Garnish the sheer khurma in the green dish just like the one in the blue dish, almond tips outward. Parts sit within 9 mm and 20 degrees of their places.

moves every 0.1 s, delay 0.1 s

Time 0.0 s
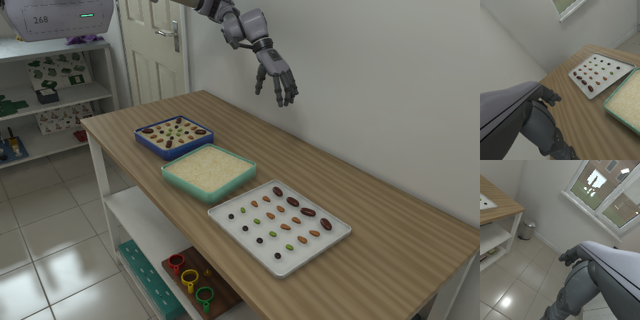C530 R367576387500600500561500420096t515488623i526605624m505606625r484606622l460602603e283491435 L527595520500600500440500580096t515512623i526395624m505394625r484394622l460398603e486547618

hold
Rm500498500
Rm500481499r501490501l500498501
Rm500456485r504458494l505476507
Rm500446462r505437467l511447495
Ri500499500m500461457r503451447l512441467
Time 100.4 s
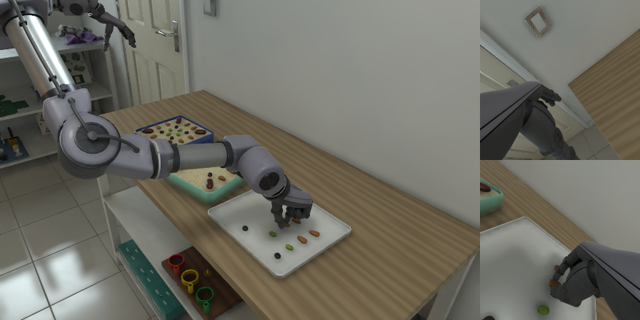C530 R532641430500600500578500563002t515533625i521557626m505544571r489540563l473537557e438571394 L383586634500600500419500441096t515512623i526395624m505394625r484394622l460398603e284537595

R485470527500481500500
R481477533500479500500
R479486538500479501500
R478492540501480501500
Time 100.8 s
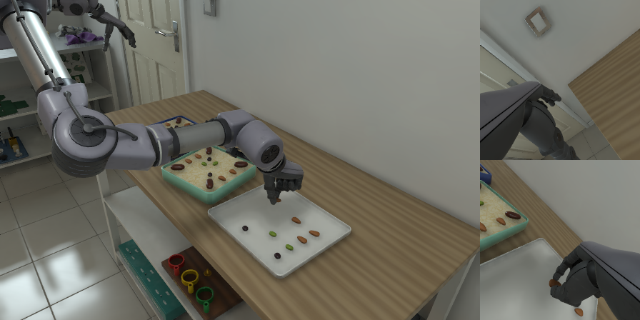C530 R525629441501600499558500581002t515533625i521557626m505544571r489540563l473537557e439566389 L383586634500600500419500441096t515512623i526395624m505394625r484394622l460398603e284537595

R478496541501480501500
R477498540500480500500
R478499541500479500500
R478500540500480500500
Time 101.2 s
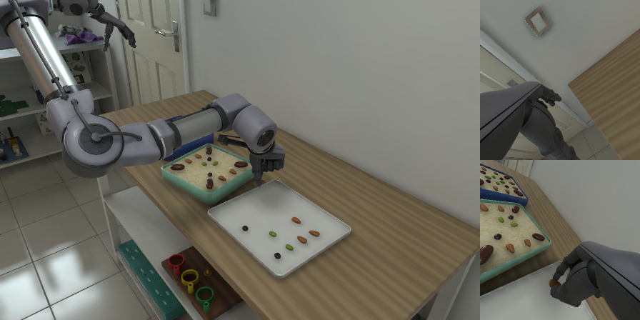C530 R516628458501600500533500594002t515533625i521557626m505544571r489540563l473537557e439572396 L383586634500600500419500441096t515512623i526395624m505394625r484394622l460398603e284537595

R478500540500480501500
R477500540500480501500
R478500540500480500500
R478500539500480500500
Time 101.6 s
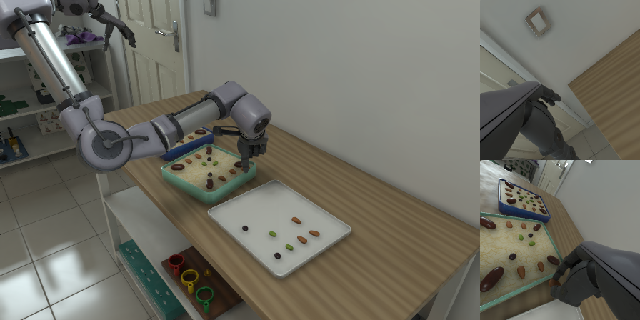C530 R507628474500600500504500600002t515533625i521557626m505544571r489540563l473537557e438580410 L383586634500600500419500441096t515512623i526395624m505394625r484394622l460398603e284537595

R478500539500480501500
R478501539500480501500
R477502541500480500500
R477503540500481500500
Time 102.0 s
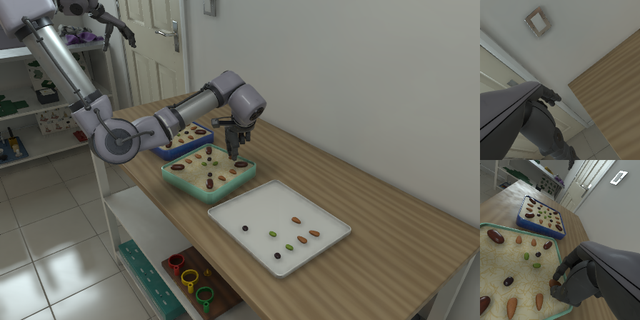C530 R498628491500600500475500597002t515533625i521557626m505544571r489540563l473537557e436586428 L383586634500600500419500441096t515512623i526395624m505394625r484394622l460398603e284537595

R480506536500482500500
R483508531500484501500
R489507520500490501500t500503499i500498499m500500499
R496502507500496500500
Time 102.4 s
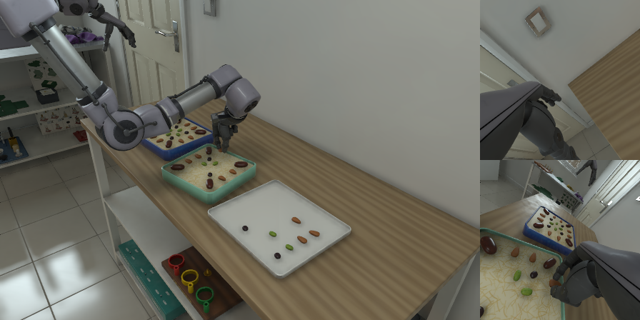C530 R490631505500600500452499588002t515533625i521557626m505544571r489540563l473537557e434587447 L383586635500600500419500441096t515512623i526395624m505394625r484394622l460398603e284537595

hold
hold
hold
hold
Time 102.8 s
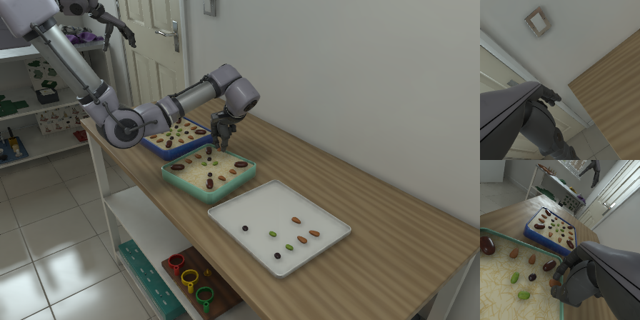C530 R489631506500600500451500587002t515534624i521557626m505544570r489540563l473537557e434587450 L383586634500600500419500441096t515512623i526395624m505394625r484394622l460398603e284537595

R501501499
hold
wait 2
R500506500500501500500
R500512500
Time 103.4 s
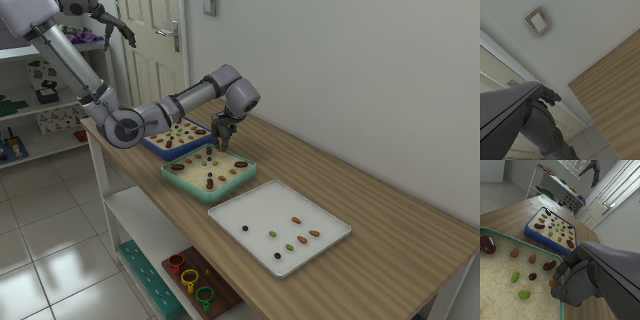C530 R490631506500600500451500587002t515534624i521557626m505544570r489540563l473537557e434587450 L383586634500600500419500441096t515512623i526395624m505394625r484394622l460398603e284537595

R500513500
R500510500
R500506500t500501500i500499500
R500503500t500499500i500501500
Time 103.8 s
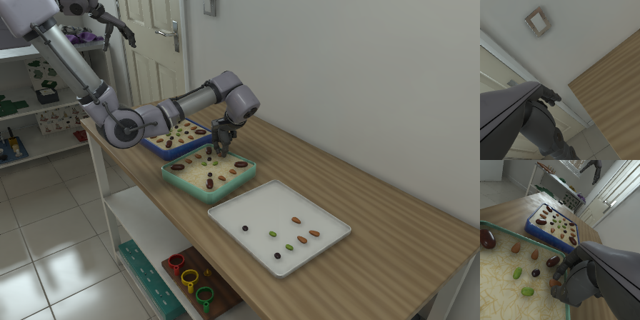C530 R490636506500600500452500587002t515534624i521557626m505544570r489540563l473537557e434587450 L383586634500600500419500441096t515512623i526395624m505394625r484394622l460398603e284537595

hold
Rt500499500i500501500
Rt500499500i500501500
Rt500497500i500503500
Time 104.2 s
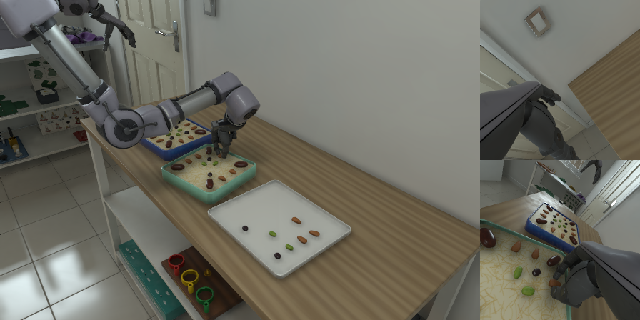C530 R490637506500600500452500587004t515532624i521558626m505544570r489540563l473537557e434587450 L383586634500600500419500441096t515512623i526395624m505394625r484394622l460398603e284537595

Ri500505500m500500502r500500501l500500501
Rm500500503r500500502l500500502
Rm500500503r500500502
Rr500500502
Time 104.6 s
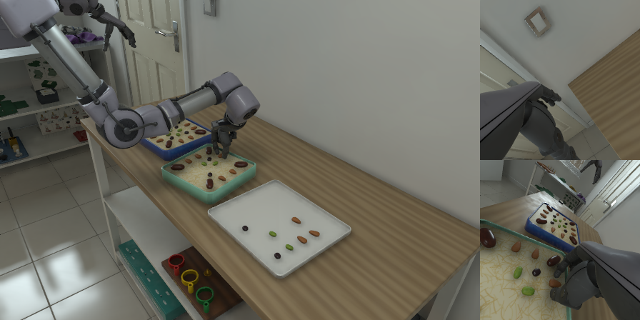C530 R490637506500600500452500587009t514530624i522563626m505543573r489540565l473537559e434587450 L383586634500600500419500441096t515512623i526395624m505394625r484394622l460398603e284537595

R500499500m500500501
R500492500
R502485497500502500500t500498500i500502500
R508482489500509500500
R515485479500516500500t501499500i500501500
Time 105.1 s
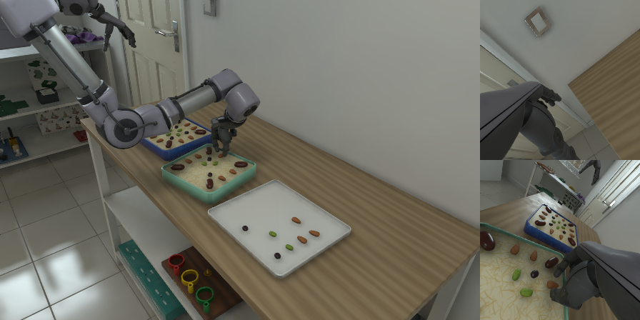C530 R490633505500600500452500588010t514529624i522564626m505543574r489540566l473537559e434587449 L383586634500600500419500441096t515512623i526395624m505394625r484394622l460398603e284537595

R519489472500520500500
R521493471500521500500
R520497471500520500500
R521498471500520500500
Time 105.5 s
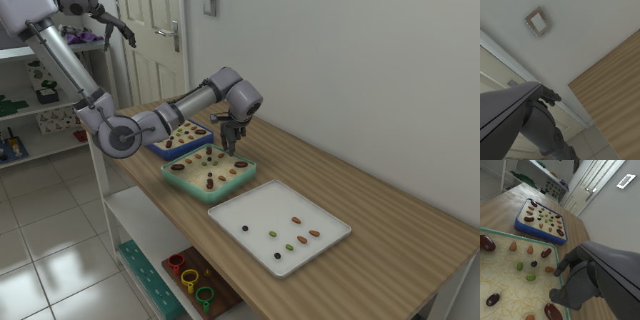C530 R497628495500600500476500597011t515528624i522565626m505543574r489540566l473537559e435587436 L383586634500600500419500441096t515512623i526395624m505394625r484394622l460398603e284537595

R521499471500520500500
R521500471500520500500
R521500471500520500500
R521500471500520499500
